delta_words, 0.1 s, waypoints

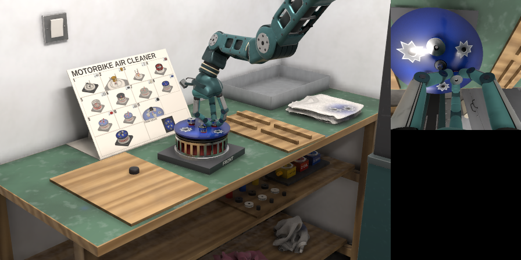R 55 622 1711, 17 98 7, 90 -18 40, 18, tips 0 -16 151, 14 8 152, -17 10 152. Base. Camera 1541, 0 36 93, 100 0 0

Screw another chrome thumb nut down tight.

R right 2 up 1 near 1 cw 41 close 14t500514493i479489487m525487485 B500500500
